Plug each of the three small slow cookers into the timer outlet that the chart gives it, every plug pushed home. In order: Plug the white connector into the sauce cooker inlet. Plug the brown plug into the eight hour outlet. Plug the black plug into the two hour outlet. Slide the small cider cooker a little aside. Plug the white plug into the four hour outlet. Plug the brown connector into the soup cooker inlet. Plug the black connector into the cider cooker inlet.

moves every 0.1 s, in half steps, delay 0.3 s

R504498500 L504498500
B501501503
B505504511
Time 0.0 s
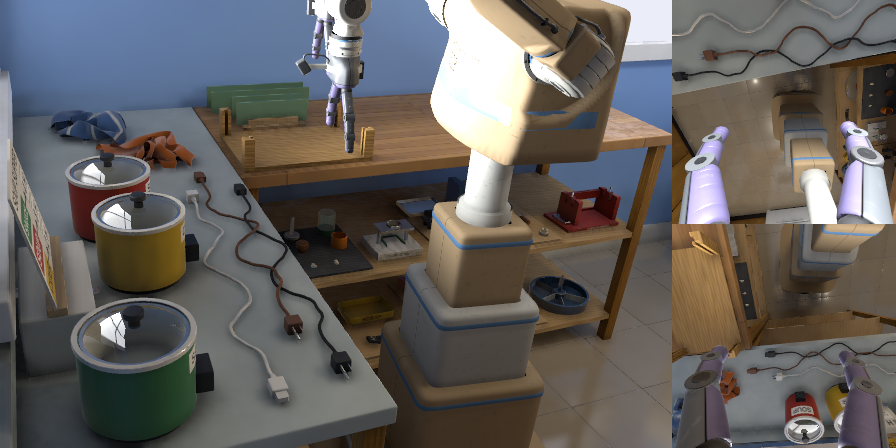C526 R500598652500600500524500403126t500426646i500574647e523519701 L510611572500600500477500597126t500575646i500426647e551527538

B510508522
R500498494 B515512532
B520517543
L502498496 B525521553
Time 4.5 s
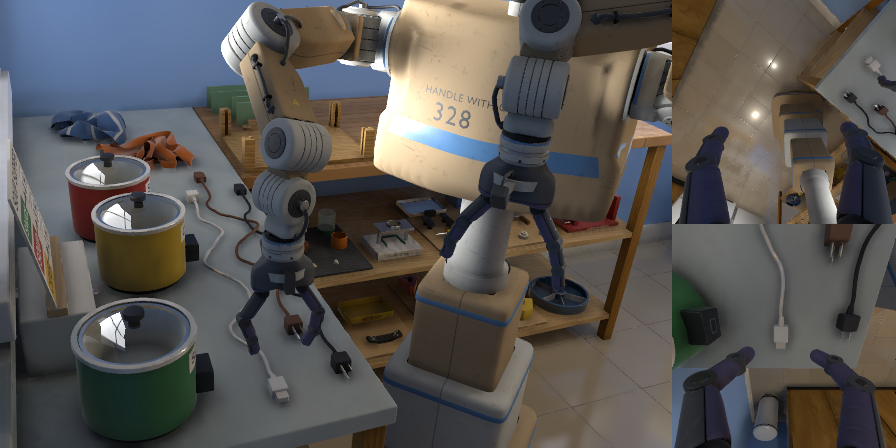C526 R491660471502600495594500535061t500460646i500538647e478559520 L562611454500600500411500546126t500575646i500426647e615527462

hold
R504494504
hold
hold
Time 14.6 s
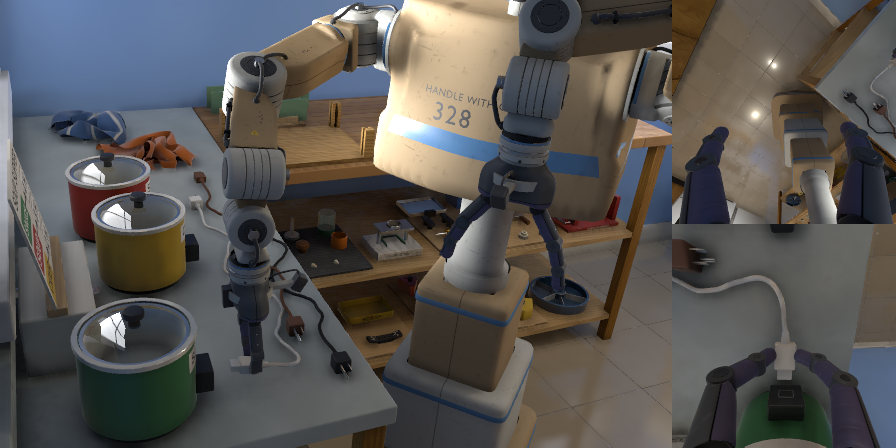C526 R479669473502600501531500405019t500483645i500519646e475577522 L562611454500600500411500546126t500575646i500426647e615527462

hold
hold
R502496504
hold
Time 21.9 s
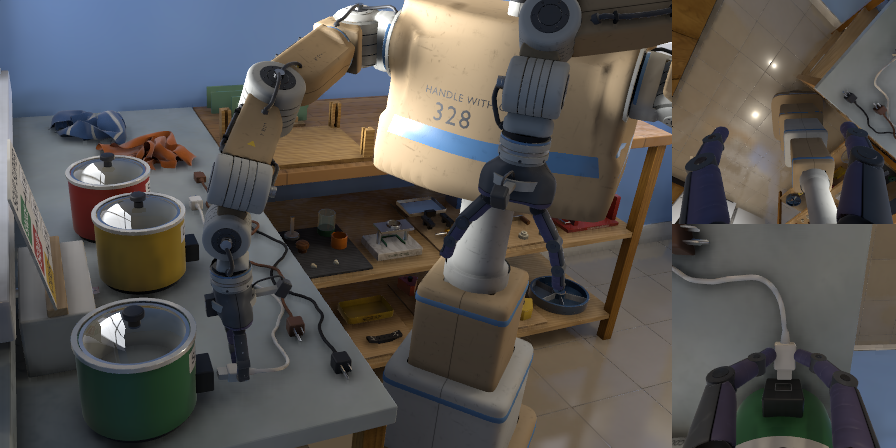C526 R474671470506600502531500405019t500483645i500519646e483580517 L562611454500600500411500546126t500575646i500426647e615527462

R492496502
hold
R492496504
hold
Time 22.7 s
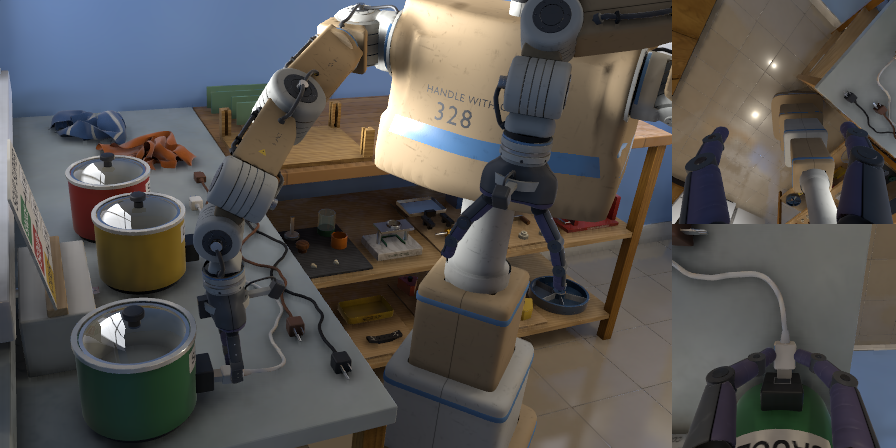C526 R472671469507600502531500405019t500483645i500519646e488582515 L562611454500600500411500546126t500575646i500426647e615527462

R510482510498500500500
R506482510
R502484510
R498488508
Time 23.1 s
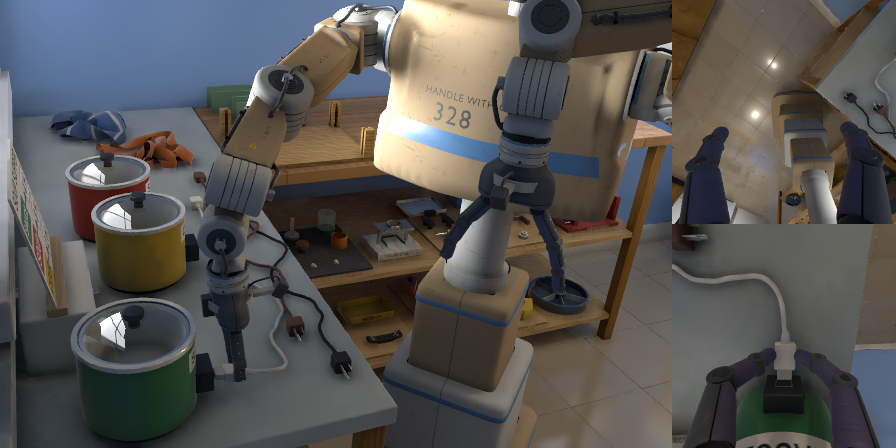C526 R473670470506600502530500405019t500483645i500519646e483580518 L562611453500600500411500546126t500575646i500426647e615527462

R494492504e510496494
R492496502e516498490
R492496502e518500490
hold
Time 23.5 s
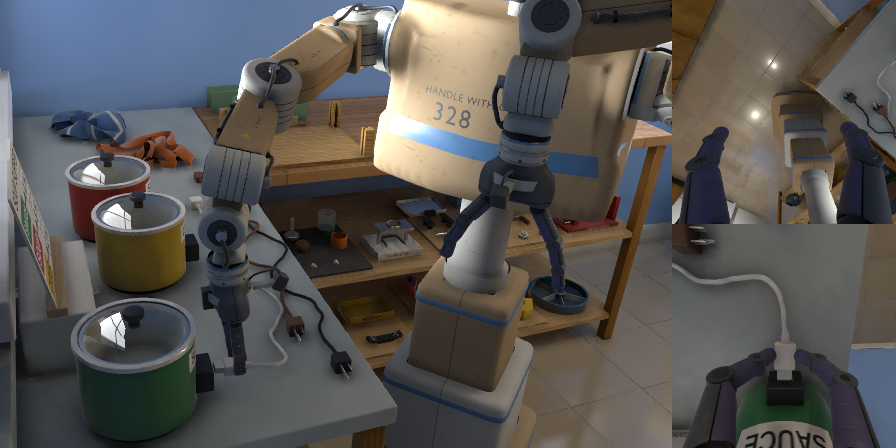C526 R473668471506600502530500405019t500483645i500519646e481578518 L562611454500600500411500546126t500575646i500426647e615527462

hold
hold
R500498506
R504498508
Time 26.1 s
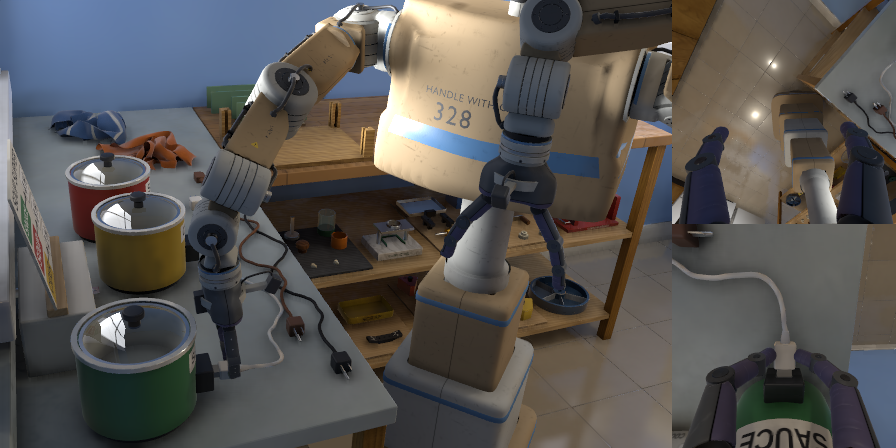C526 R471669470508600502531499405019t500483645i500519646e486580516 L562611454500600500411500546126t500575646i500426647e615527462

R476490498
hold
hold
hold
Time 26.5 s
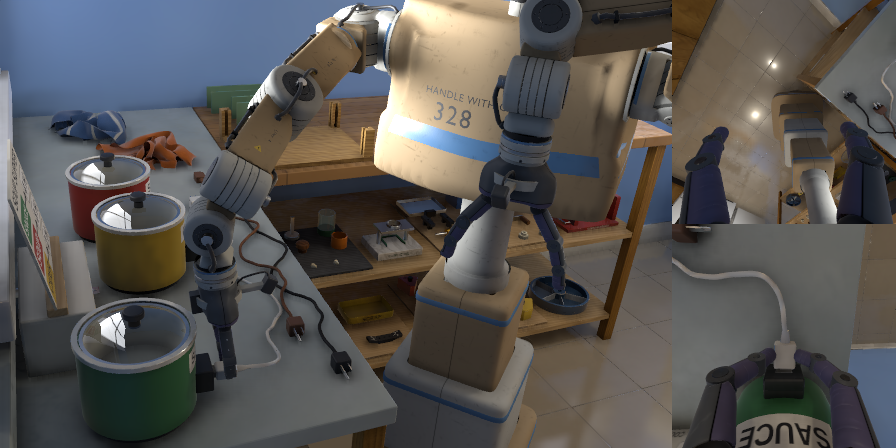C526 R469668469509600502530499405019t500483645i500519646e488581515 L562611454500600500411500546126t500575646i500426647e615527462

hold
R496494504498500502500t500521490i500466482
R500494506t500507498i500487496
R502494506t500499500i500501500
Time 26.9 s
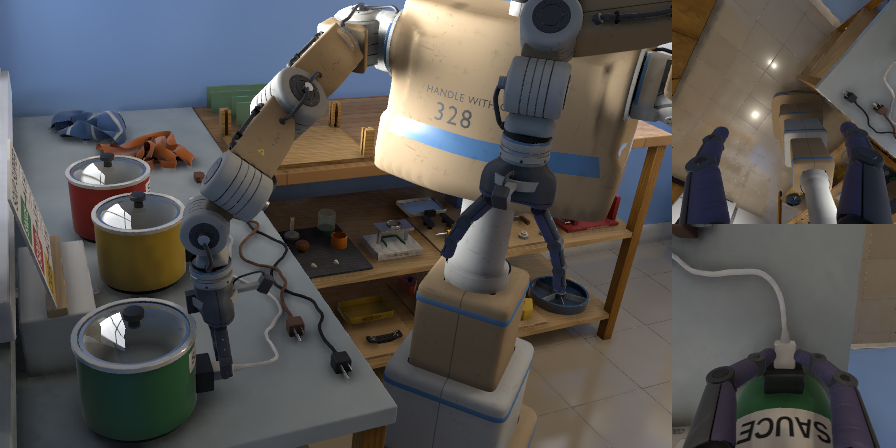C526 R469668469509600502530499405019t500483645i500519646e488581515 L562611454500600500411500546126t500575646i500426647e615527462

Rt500497500i500503500
Rt500496500i500505500
Rt500491500i500509500
Ri500507500
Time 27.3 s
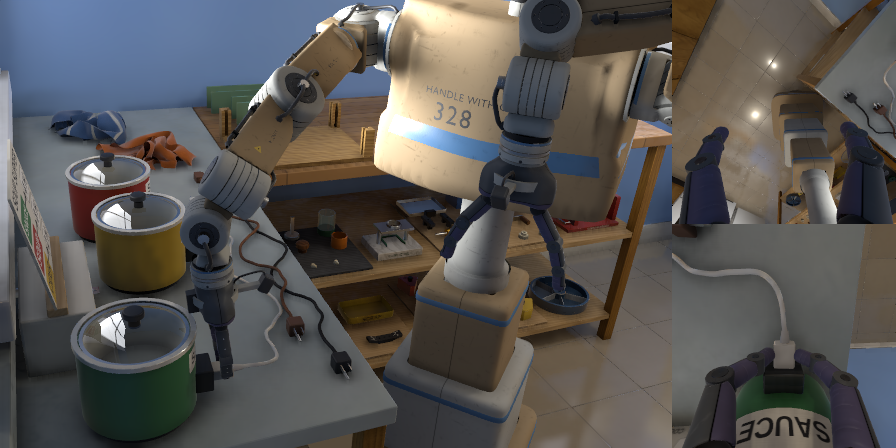C526 R469668469508600501530499405023t500481646i500520647e488581515 L562611453500600500411500546126t500575646i500426647e615527462

R504496508
Ri500501500
R508492514500494502500t500491500i500509500
R516476524500480504500
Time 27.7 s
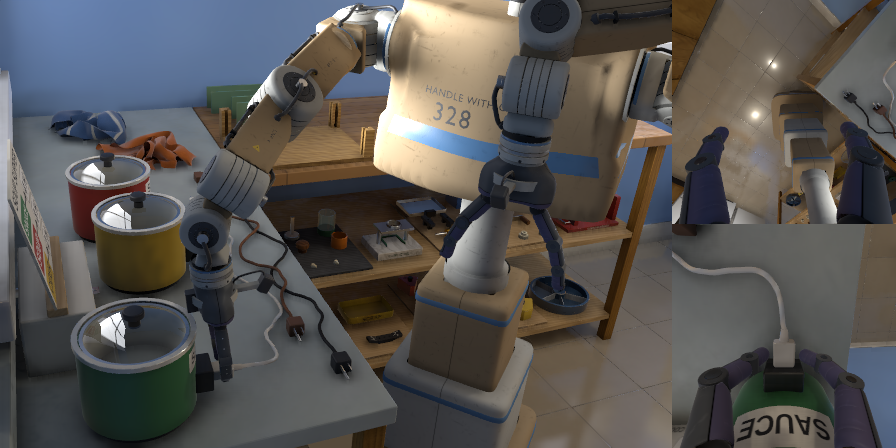C526 R468668468508600501530499405039t500472646i500527646e487580516 L562611454500600500411500546126t500575646i500426647e615527462

R524460532500466506500e426458535
R528452540496456508500
R534458548494450508500
R538458556494440508500e444456548
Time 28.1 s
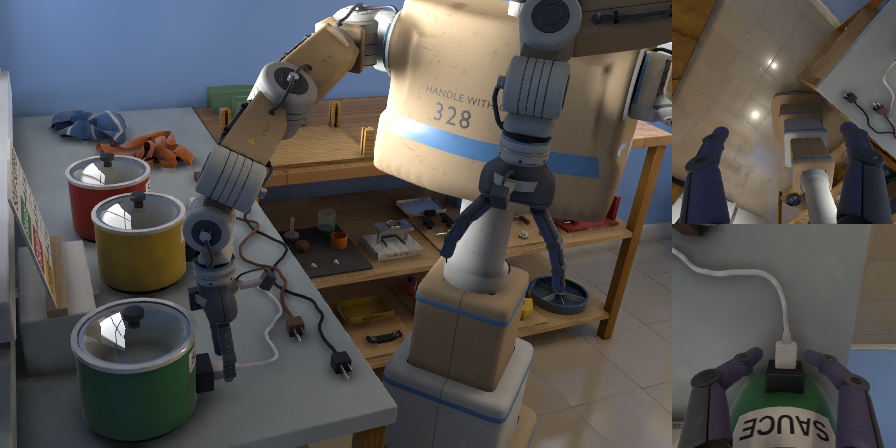C526 R470666470506600501539499408054t500464646i500534646e478575520 L562611453500600500411500546126t500575646i500426647e615527462

R545460568492430510500e452442546 Le494502502
R549466580492426508500e456448550
R551468584490422506500e458468554
R549478584490420506500e460486554
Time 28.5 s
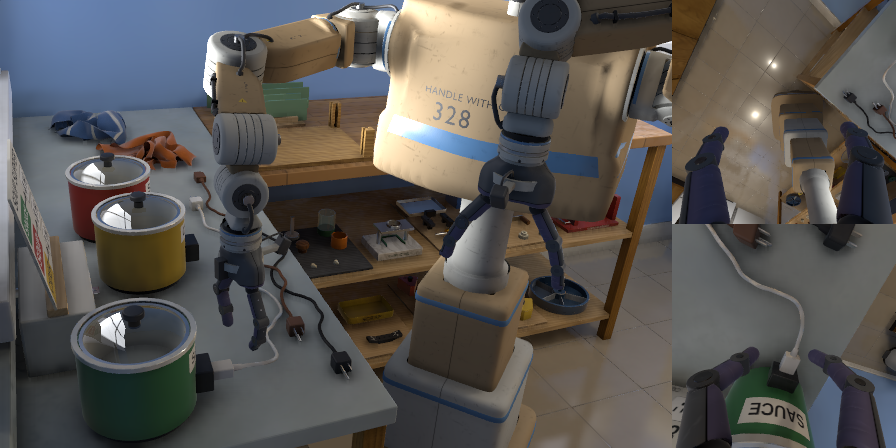C526 R476657480498600497572499430057t500463646i500536646e463566532 L562611454500600500411500546126t500575646i500426647e615527462

R547490584488420504500e464494556
R543506584488424502500
R537522582488430500500
R531530566492442498500
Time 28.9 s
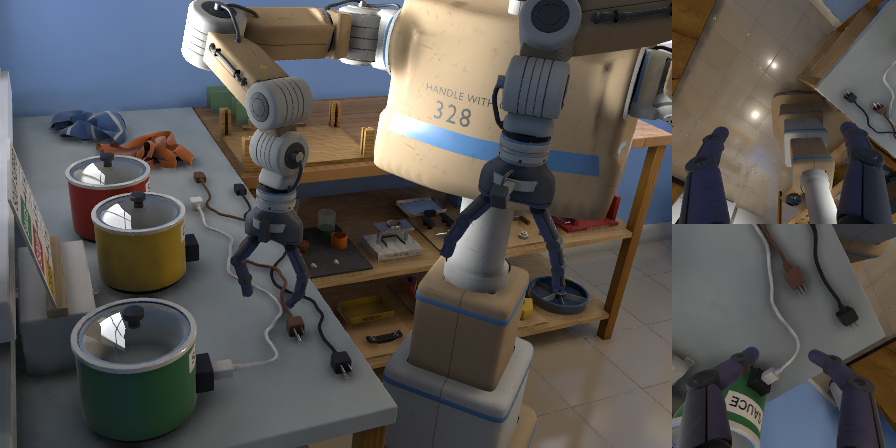C526 R486651496497599486598500480057t500463646i500536646e455561543 L562611454500600500411500546126t500575646i500426647e615527462

R522534548494456498500
R512524526496474498500
hold
R504500504
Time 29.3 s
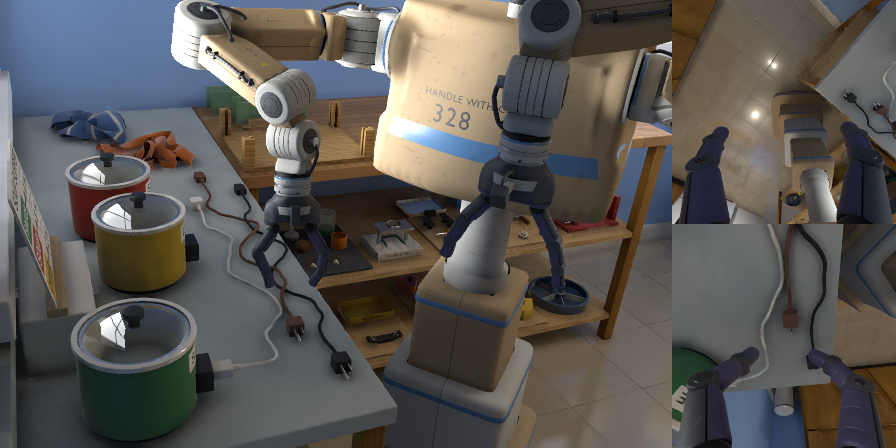C526 R493656511505597478597500526057t500463646i500536646e449567554 L562611454500600500411500546126t500575646i500426647e615527463

hold
hold
hold
R502498500
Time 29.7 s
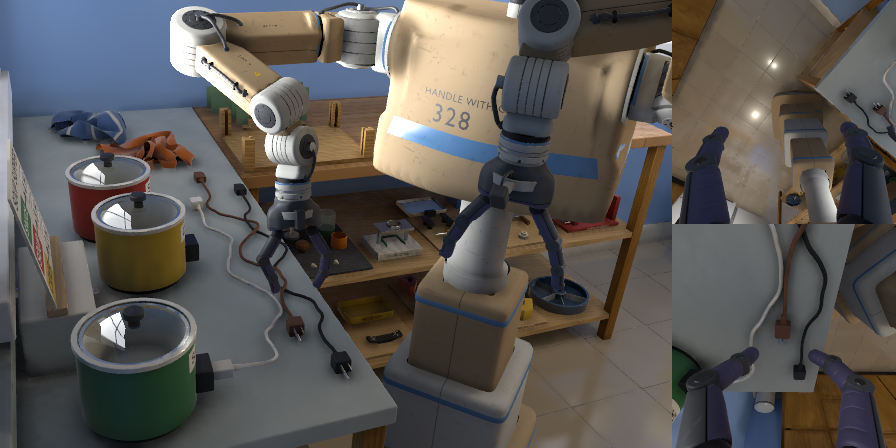C526 R494659513508597477594500533057t500463646i500536646e448568556 L562611454500600500411500546126t500575646i500426647e615527463

R502498498
hold
hold
hold
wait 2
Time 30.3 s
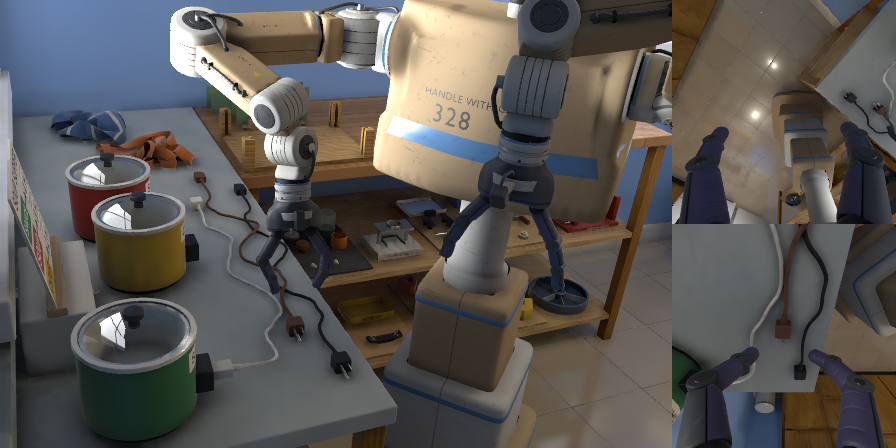C526 R494659513508597478594500533057t500463646i500536646e448568556 L562611454500600500411500546126t500575646i500426647e615527463

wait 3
R502522496t500505500i500495500
R502546492500502500500
R502560494t500505500
R502564496498502502500t500505500i500495500
R502560498t500505500i500495500
R504548500t500505500i500495500
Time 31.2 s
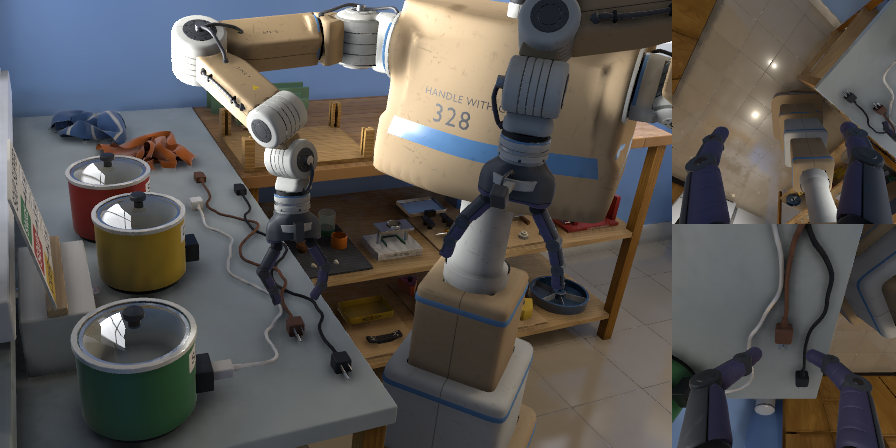C526 R494667511508597478595499532049t500467646i500532646e449574554 L562611454500600500411500546126t500575646i500426647e615527463

R504526502t500505500i500495500
Rt500505500i500495500
R502498502t500505500i500495500
Rt500505500i500495500
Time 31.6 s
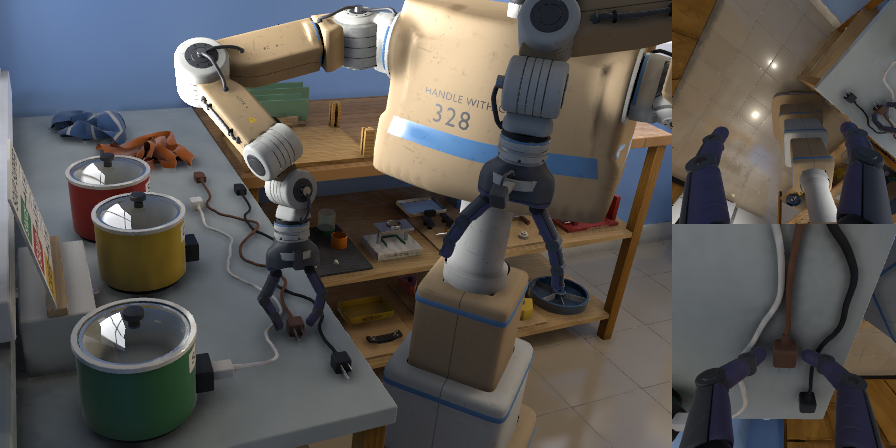C526 R494678511507597477595500532037t500473646i500527646e450582554 L562611454500600500411500546126t500575646i500426647e615527463

Rt500505500i500495500
Rt500505500i500495500
Rt500501500i500499500
Rt500511496i500483494
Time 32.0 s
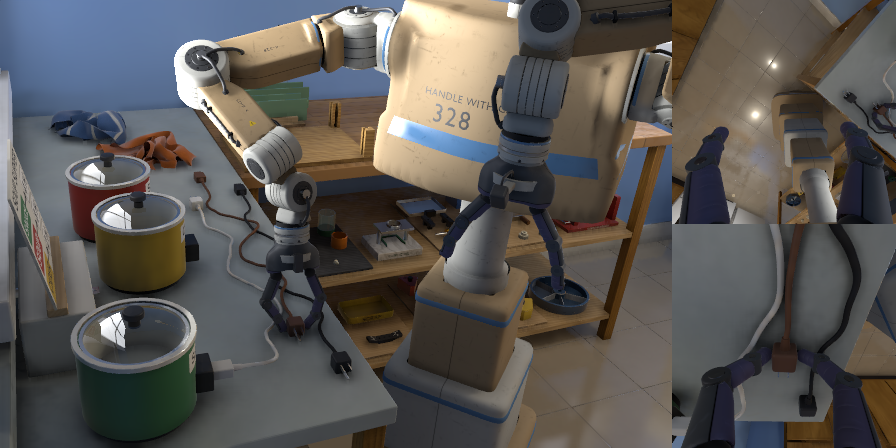C526 R494678511507597477595501532027t500479646i500522646e450582554 L562611454500600500411500546126t500575646i500426647e615527463

Rt500522490i500467484
Rt500530484i500458475
hold
Ri500458475
hold
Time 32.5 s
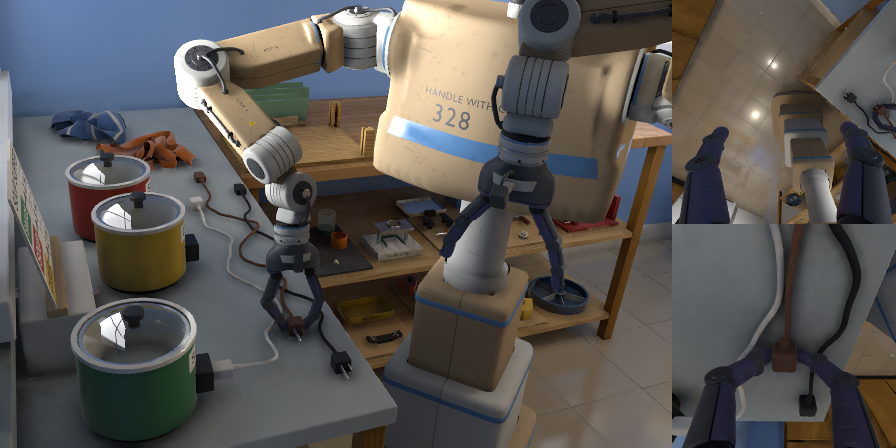C526 R494678511507597477595501532022t500481646i500519646e450582554 L562611454500600500411500546126t500575646i500426647e615527463

hold
R494472500500508500500
R482448498500516500500
R462434494500530500500
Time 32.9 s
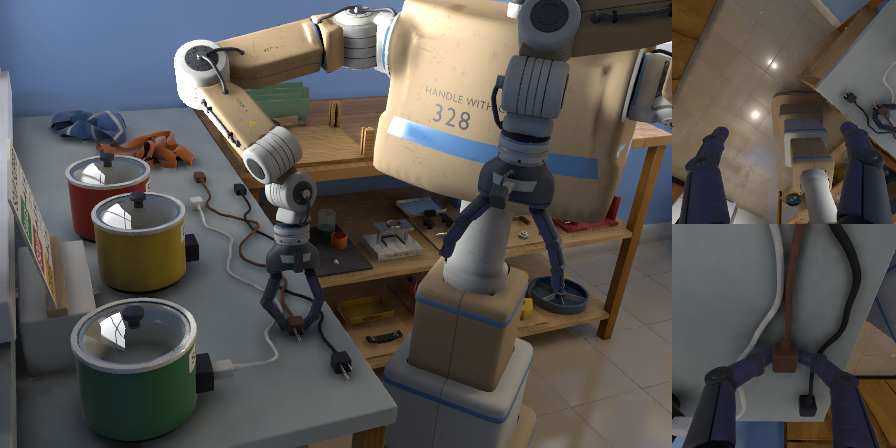C526 R494678511507597477595501532021t500482645i500520646e450582554 L562611454500600500411500546126t500575646i500426647e615527463

R440432490502544500500
R420446487502554500500
R404462483502562500500
R398480481502566502500
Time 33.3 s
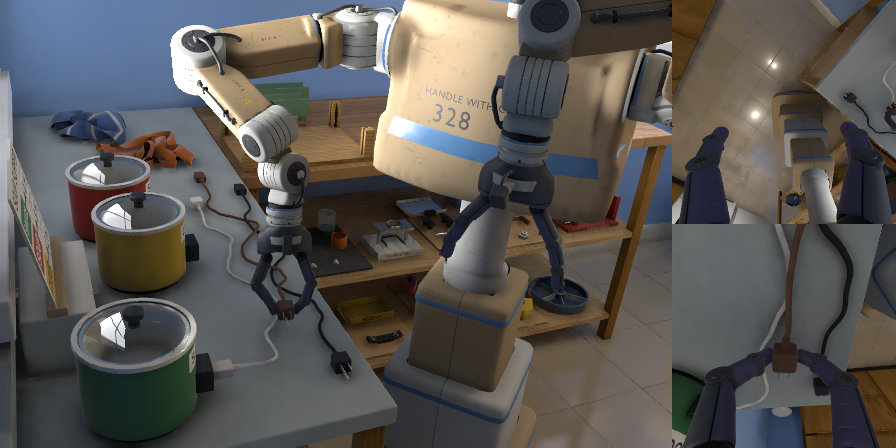C526 R486667510503597476599500512021t500482645i500520646e448574558 L562611454500600500411500546126t500575646i500426647e615527463

R398488479500566502500e500488504
R396492479500568502500e500490498
R398494479500568502500e504496486
R398496477500570502500e506498476
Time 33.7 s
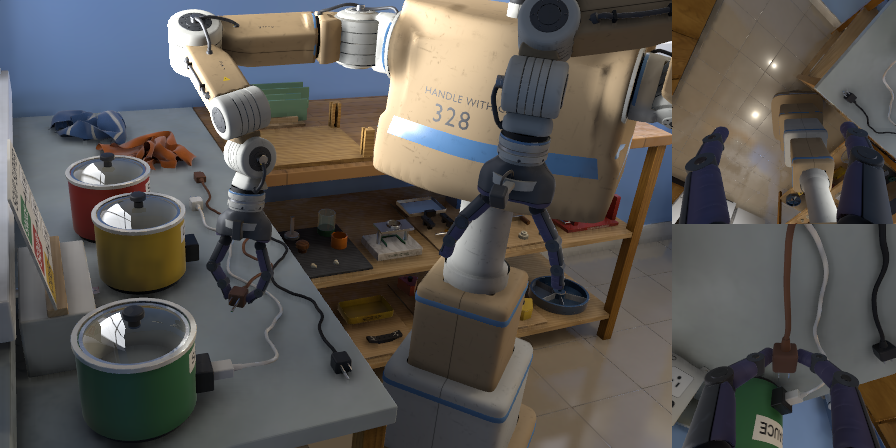C526 R464662506492597478594500466021t500482645i500520646e446570563 L562611454500600500411500546126t500575646i500426647e615527462

R400498475500568502500
R404508475500566504500
R418524477498558504500
R442532482498542504500
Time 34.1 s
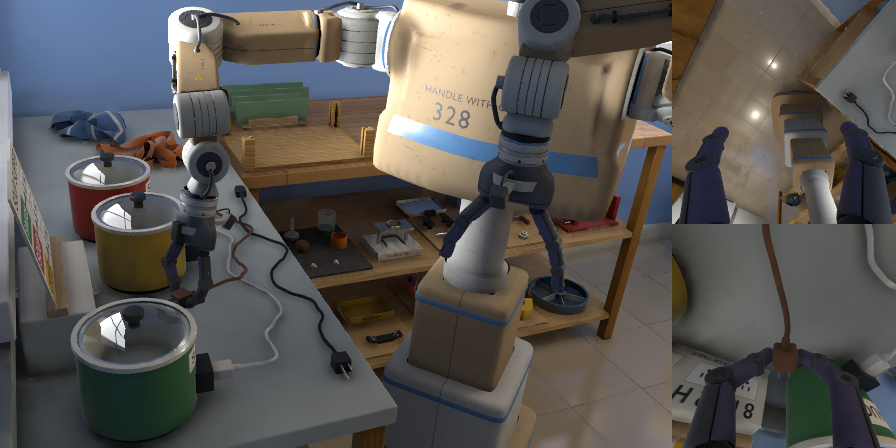C526 R442662501483597485566500425021t500482645i500520646e447569559 L562611454500600500411500546126t500575646i500426647e615527462

R464532488498526504500
R486520496500512502500
hold
R504498500
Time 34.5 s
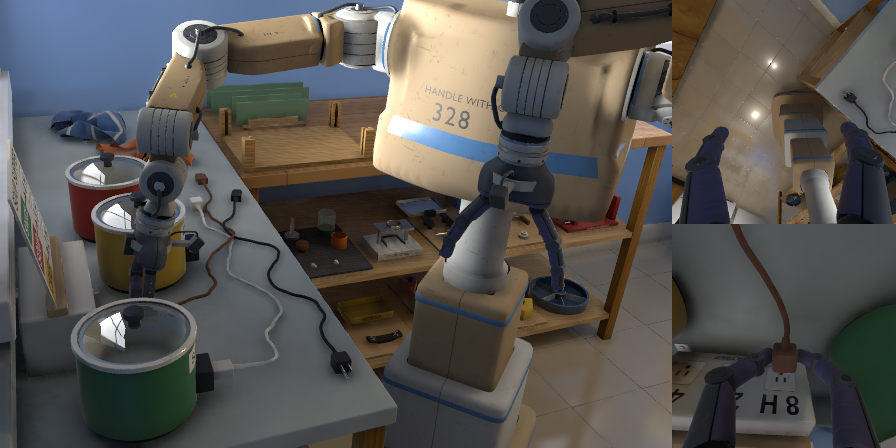C526 R428668497478597491539501408021t500482645i500520646e450574551 L562611454500600500411500546126t500575646i500426647e615527462

hold
R504496500500500502500
hold
hold
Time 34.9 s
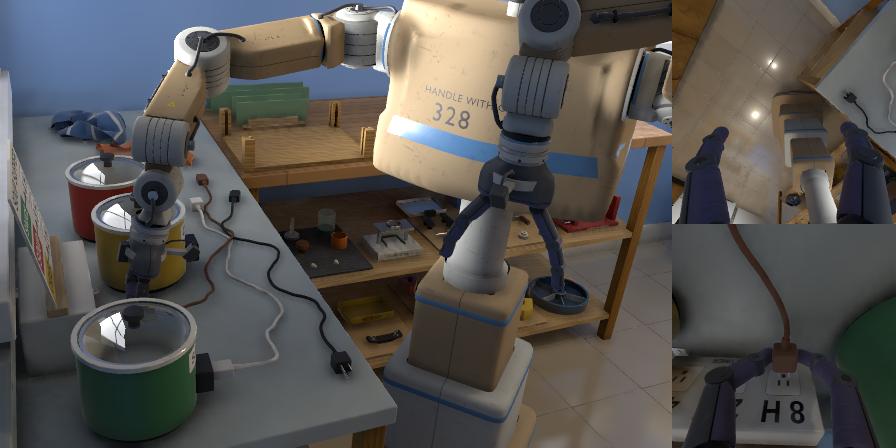C526 R427669497478597492537501407021t500482645i500520646e451575550 L562611454500600500411500546126t500575646i500426647e615527462

hold
hold
hold
R504494502
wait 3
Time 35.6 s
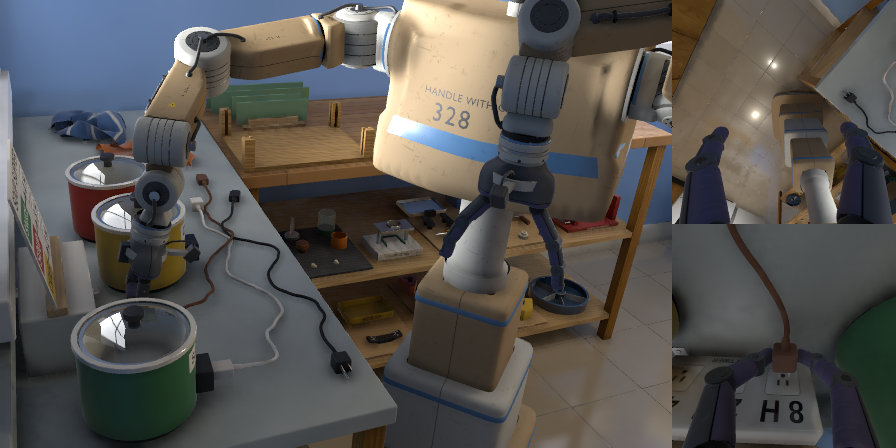C526 R427669497477597492537501407021t500482645i500520646e451575550 L562611454500600500411500546126t500575646i500426647e615527462

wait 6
R498500500502500494500
R492502498502500488500
R490500496502500490500
R488498496500500494500
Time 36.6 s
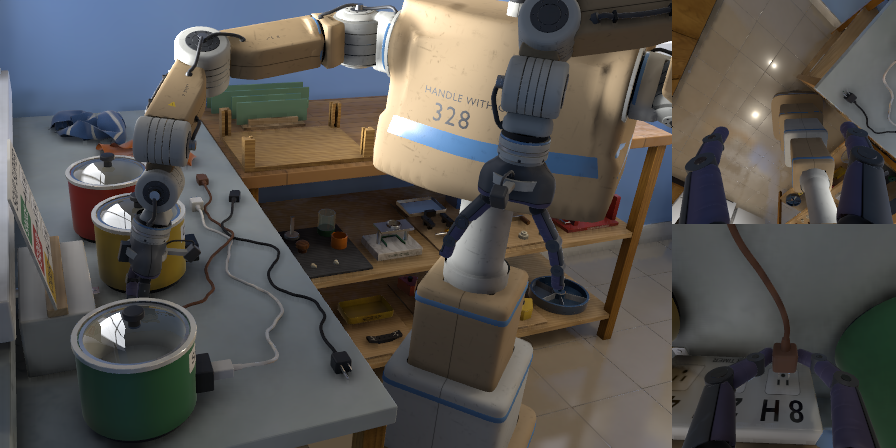C526 R427669497479597492537501407021t500482645i500520646e451575549 L562611454500600500411500546126t500575646i500426647e615527462

R490496498
R490496498
R490496498
R492496498
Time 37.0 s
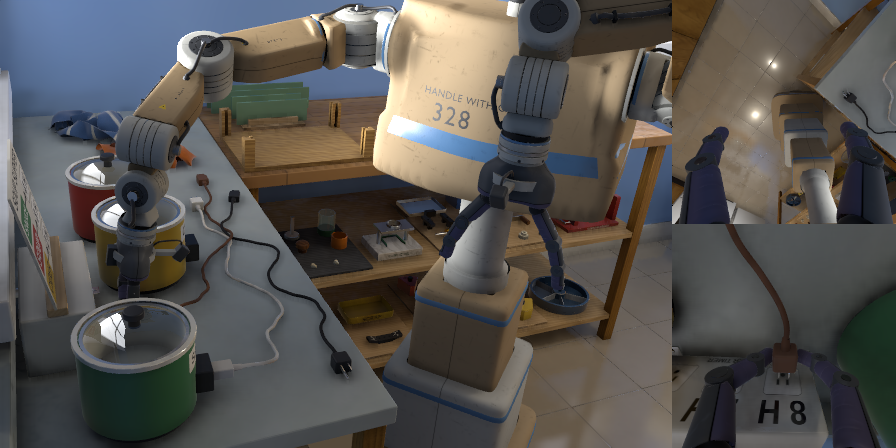C526 R424670496484599493537499407021t500482645i500520646e453576546 L562611454500600500411500546126t500575646i500426647e615527462

hold
R500496500
hold
hold
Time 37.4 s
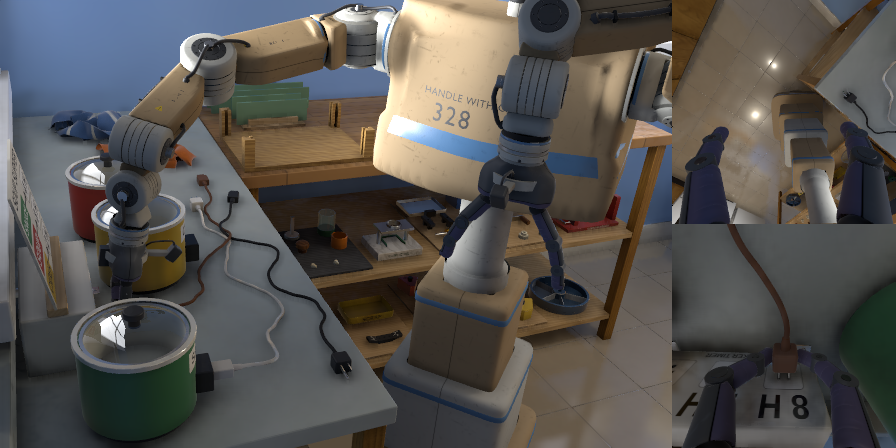C526 R422670495484599493537499407021t500482645i500520646e454577545 L562611454500600500411500546126t500575646i500426647e615527462

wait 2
R500496500
R494496498
R492496498
R490496496
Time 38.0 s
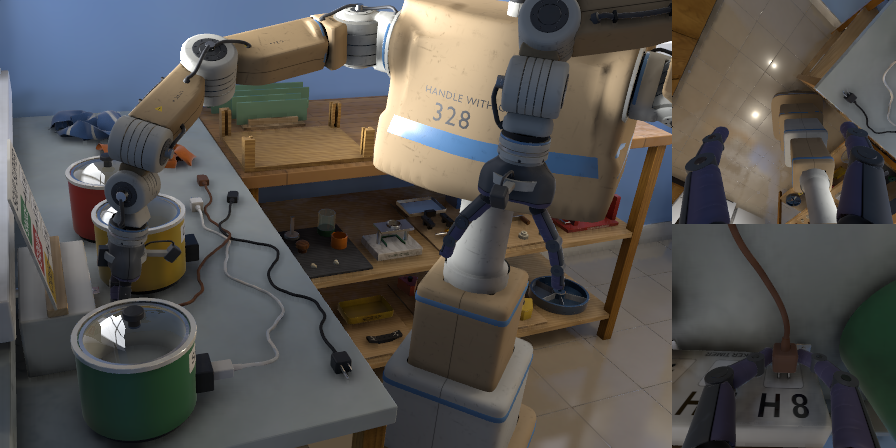C526 R422670495484598493537499407021t500482645i500520646e454577544 L562611454500600500411500546126t500575646i500426647e615527462

R488496496
R488496496
R486496496
R484496494
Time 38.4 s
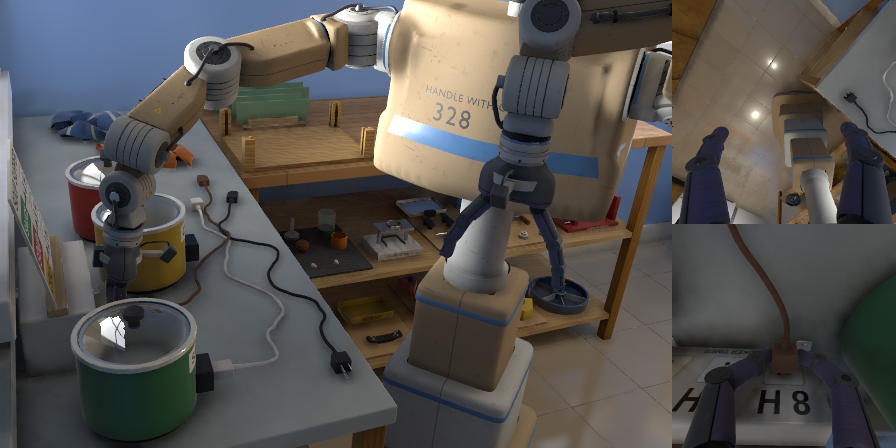C526 R420670494485599493537500407021t500482645i500520646e456578542 L562611454500600500411500546126t500575646i500426647e615527462

R484496494
hold
hold
hold
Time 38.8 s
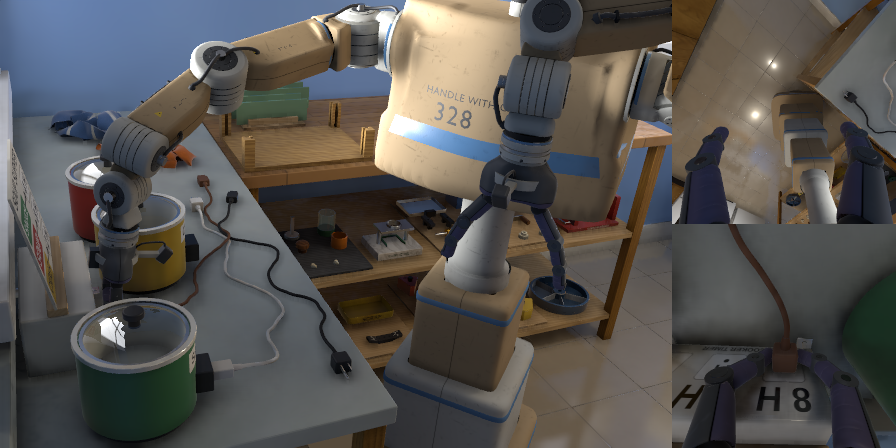C526 R419670494485599494537500407021t500482645i500519646e458579539 L562611454500600500411500546126t500575646i500426647e615527462

R500494502t500521491i500469485
R504494502t500506498i500490497
R506494502t500499500i500501500
Rt500497500i500503500
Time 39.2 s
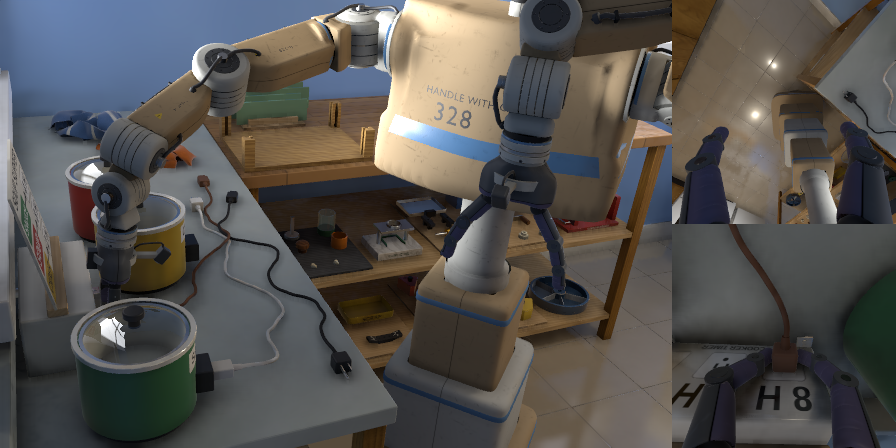C526 R419670494484599493537500407021t500482645i500519646e458579539 L562611454500600500411500546126t500575646i500426647e615527462

Rt500496500i500505500
Rt500493500i500508500
Rt500493500i500506500
hold
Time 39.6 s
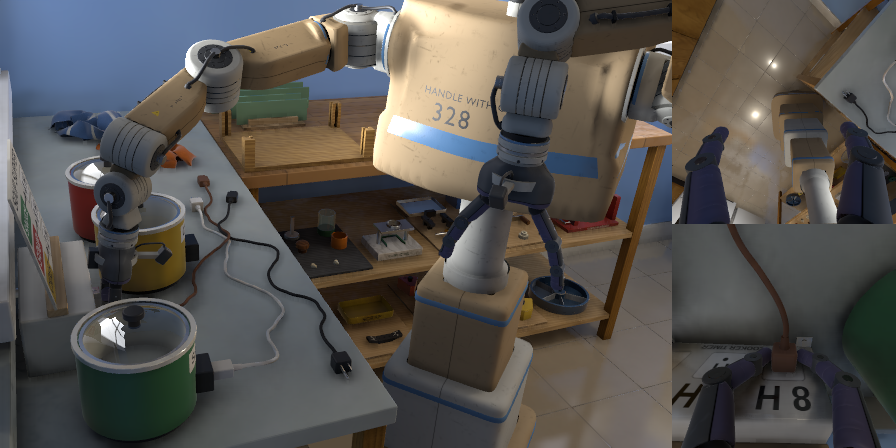C526 R419670493484598493537500407028t500478645i500522646e457578540 L562611454500600500411500546126t500575646i500426647e615527462

R506496506t500498500
R506494508
hold
hold
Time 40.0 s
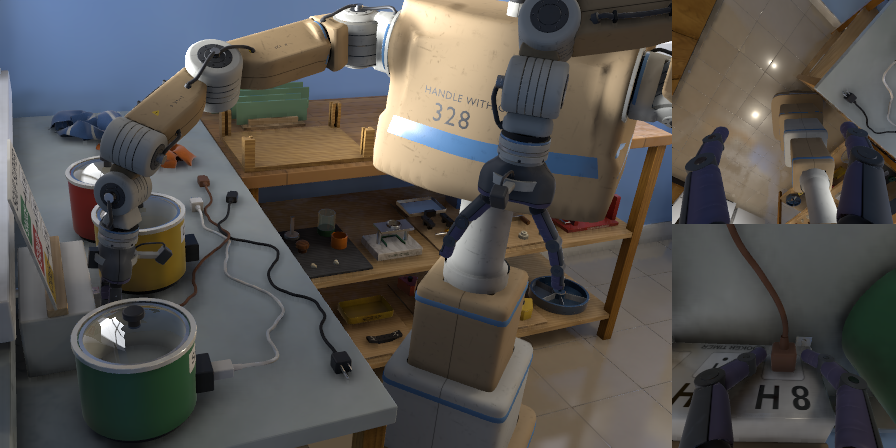C526 R419670494484598493537499407040t500471646i500528646e457578541 L562611454500600500411500546126t500575646i500426647e615527462

hold
R516474510502494500500t500491500i500509500
R528450518502484500500
R548432524500472498500
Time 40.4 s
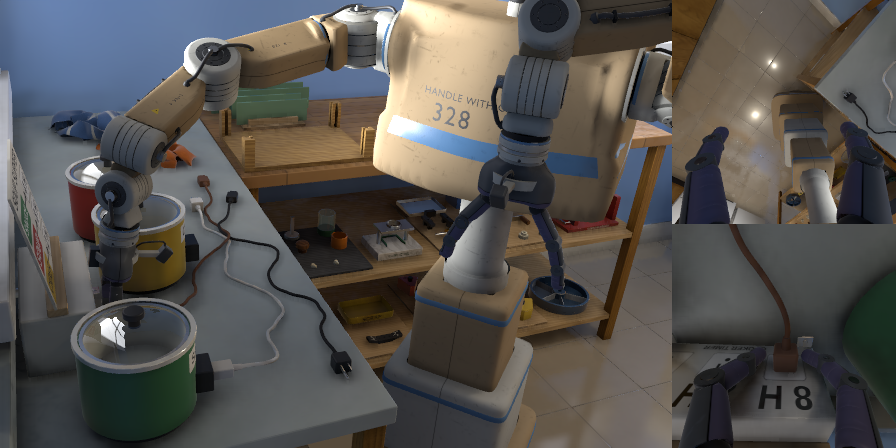C526 R419670494484598493537499407041t500471646i500528646e456578542 L562611454500600500411500546126t500575646i500426647e615527462

R568428523502462498500
R594440517502446496500
R618458507504434496500e492468520
R628482497504428496500
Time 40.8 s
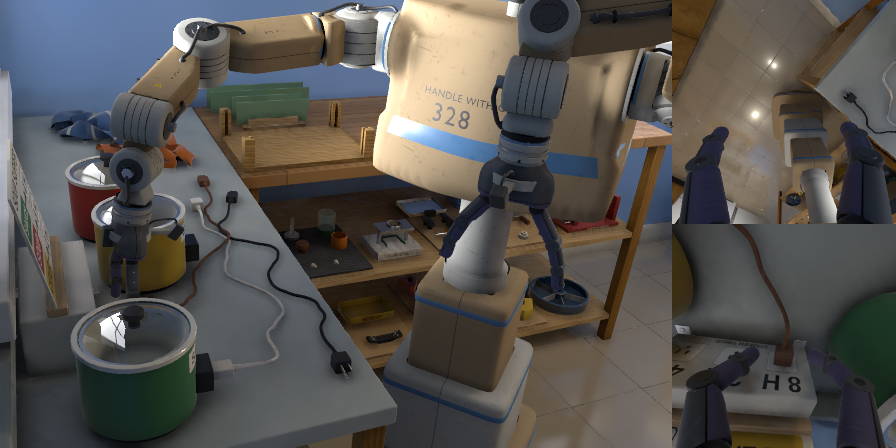C526 R428658498486599491553500415057t500462646i500536646e449569553 L562611454500600500411500546126t500575646i500426647e615527462

R630500489504428496500
R632512487504428496500
R632510485504428498500
R632510485504430498500e528502440
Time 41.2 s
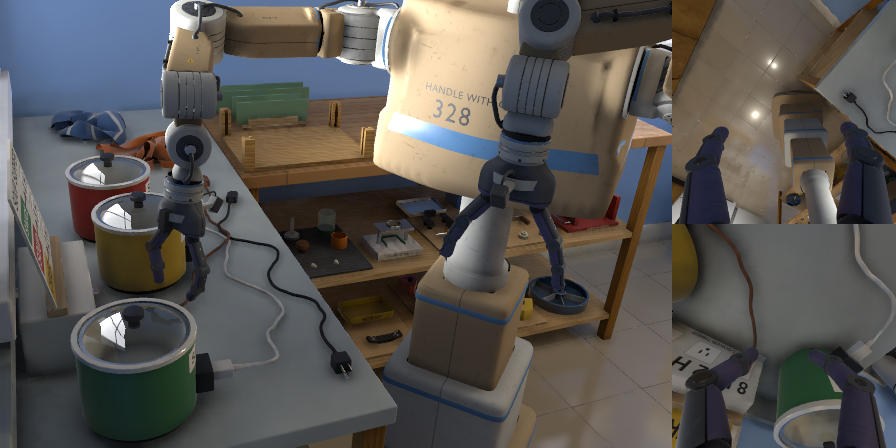C526 R453654497493599487587500451058t500462646i500537646e449565555 L562611454500600500411500546126t500575646i500426647e615527462

R632508483504432498500e537500430
R632508481502436498500e545504428
R628506483500446500500
R626508487500454500500
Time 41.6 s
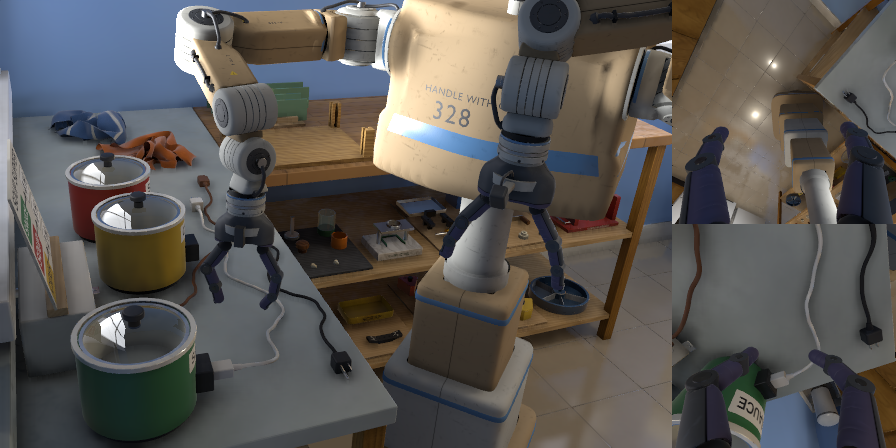C526 R477656494499599488600500495058t500462646i500537646e452566547 L562611454500600500411500546126t500575646i500426647e615527462

R614506487500464498500
R594506491500474498500
R564502495500486500500
R532498498500494500500
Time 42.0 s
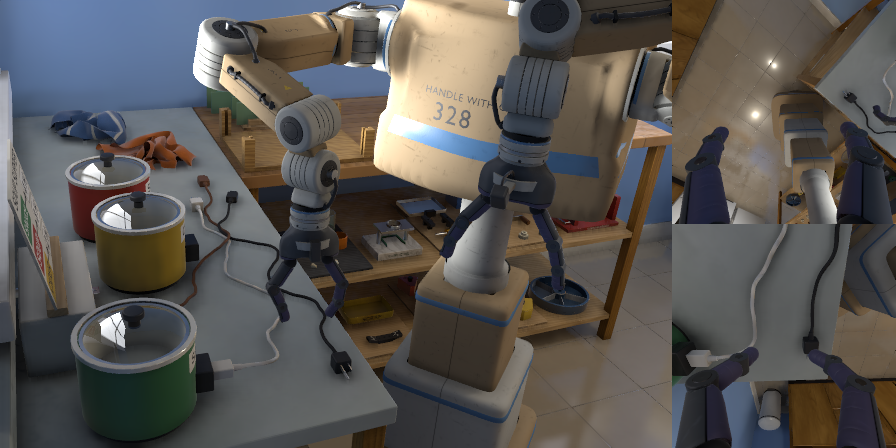C526 R503658490503599489595500532058t500462646i500537646e463567532 L562611454500600500411500546126t500575646i500426647e615527462

R510498500
hold
R500498502
hold
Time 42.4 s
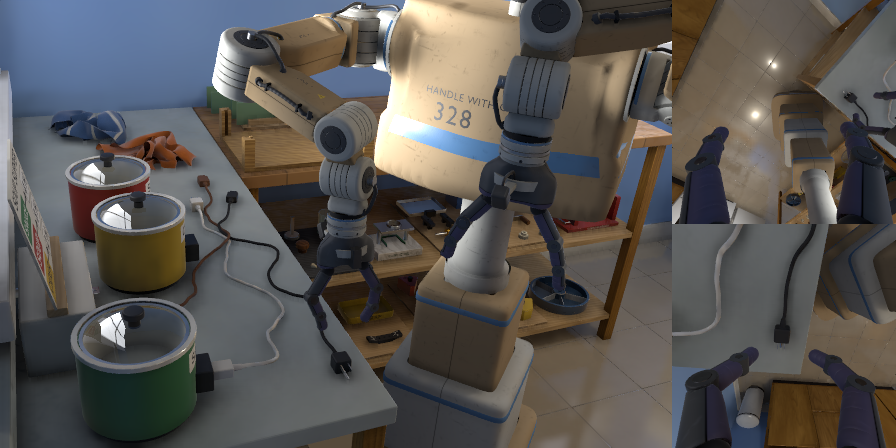C526 R514659489504599490591500541058t500462646i500537646e472568524 L562611454500600500411500546126t500575646i500426647e615527462

hold
R500498500
R498498500
hold
R500498502
hold
